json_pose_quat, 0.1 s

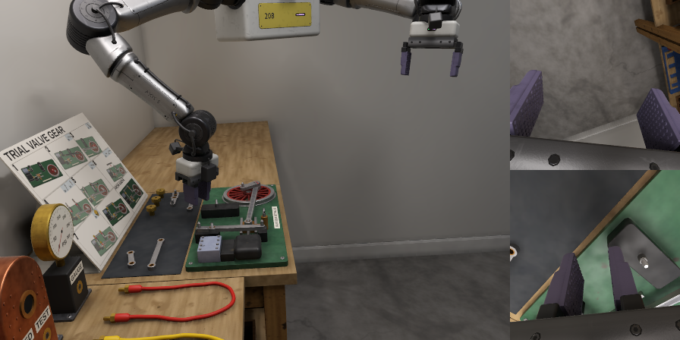R 260 -451 78, -14 -5 -99, -27 96 -1, 28. L 573 6 344, 2 -15 -99, -94 -35 3, 94. Base. Camera 1132 -890 450, -78 55 -31, 59 80 -6
{"right": {"position": [0.260, -0.451, 0.078], "rotation": [0.075, 0.137, -0.988, 0.016], "gripper": 0.028}, "left": {"position": [0.573, 0.006, 0.344], "rotation": [0.055, 0.821, -0.566, 0.053], "gripper": 0.094}, "base": [0.000, 0.000, 0.000]}

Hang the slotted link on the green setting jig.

{"right": {"position": [0.196, -0.446, 0.078], "rotation": [0.050, -0.020, -0.999, 0.004], "gripper": 0.031}}
